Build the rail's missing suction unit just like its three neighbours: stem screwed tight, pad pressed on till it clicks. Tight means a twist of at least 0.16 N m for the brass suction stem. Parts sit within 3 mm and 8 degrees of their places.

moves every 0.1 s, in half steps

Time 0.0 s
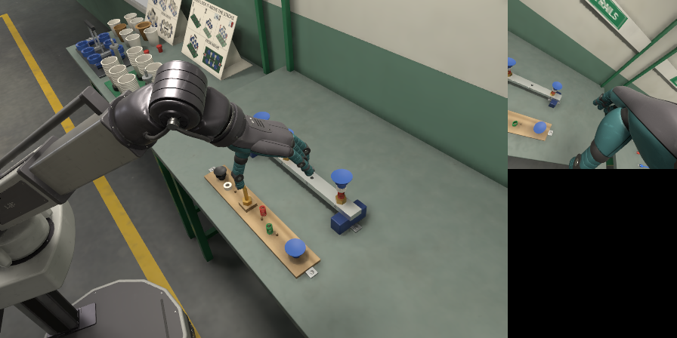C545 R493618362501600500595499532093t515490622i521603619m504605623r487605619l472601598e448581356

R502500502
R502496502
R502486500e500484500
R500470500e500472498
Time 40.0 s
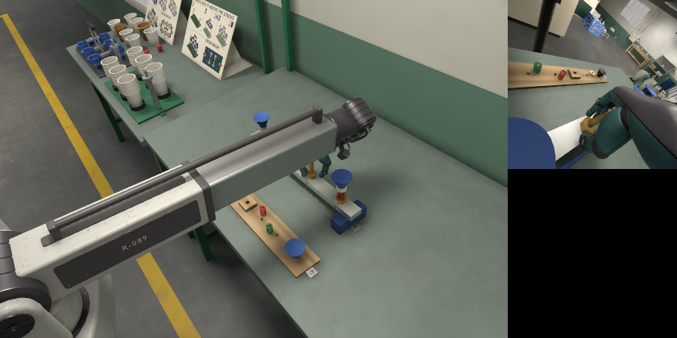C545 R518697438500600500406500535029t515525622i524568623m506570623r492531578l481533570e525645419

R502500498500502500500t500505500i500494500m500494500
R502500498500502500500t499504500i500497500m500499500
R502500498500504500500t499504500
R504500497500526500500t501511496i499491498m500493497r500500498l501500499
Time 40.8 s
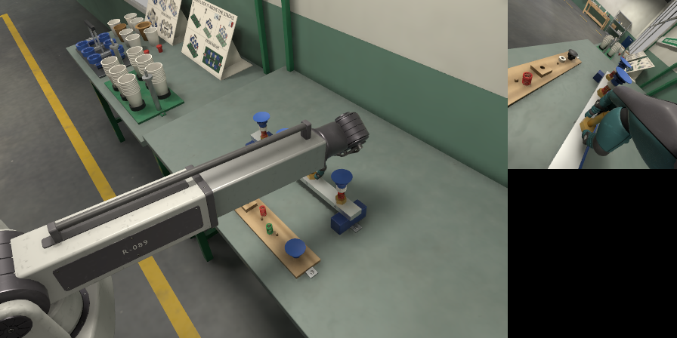C545 R518697438499600499446500584018t514531621i525565623m506563622r492530574l483531566e515645405

R500500498500606498500m500490496r500499496l501499496
R500500498502606498500t504522491i496484496m499491497r500499496l501499496
R500500498502608498500t504519492i496486496m499492497r500499496l501499496
R502500500500608498500t505518493i496487497m500493498r500499496
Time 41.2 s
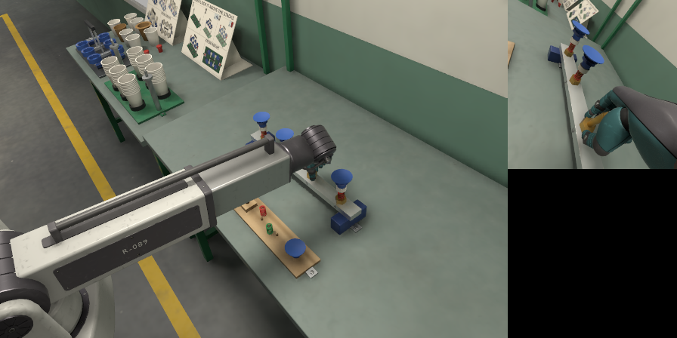C545 R518697438499600500523501597018t514530622i525564623m506563622r492529570l484530561e495645397

R502500500498606498500t504515494i497489497m500495498r500499496l500500497
R502500500499604496500t504514495i498490498m501497499r500499496
R502502500499602496500t503514496r500500496
R502500500498604498500l500501499
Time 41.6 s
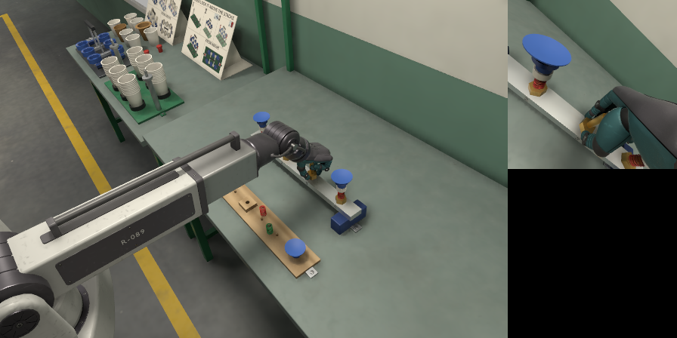C545 R518697438499600500585501552019t515529622i524563623m506563622r492528566l483530558e478644404

R502500500498604498500t503517495
R502500500497604496500r499501498
R502500500497606496500t504516495
R504500499498608498500r500500498
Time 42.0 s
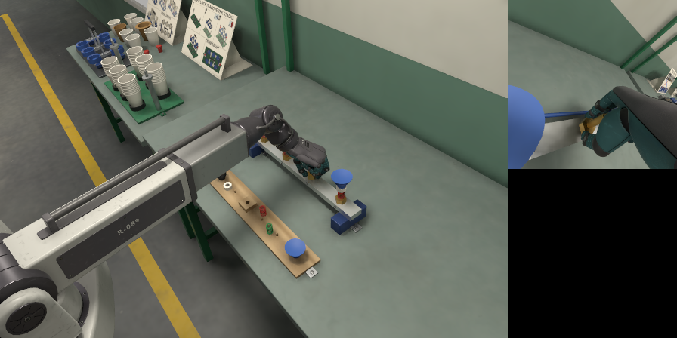C545 R518697438500600501597501476019t514529622i524563623m506563622r492529564l483531556e473645422

R504500501496608501500
R504500501496608501500t505515495i498492498m500498499
R504500501496606501500
R504500499498606500500
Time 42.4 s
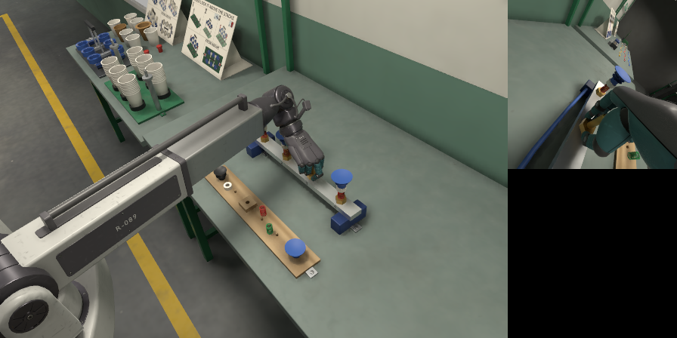C545 R518697438500600501550501413020t514528622i524563623m506563622r492529564l483531556e484645441

R504500499498606500500t506516495m500497499
R506500499496586501500t507518494i498491498
R506500499496544503500t507519494i498490498m500496499
Rt507518494
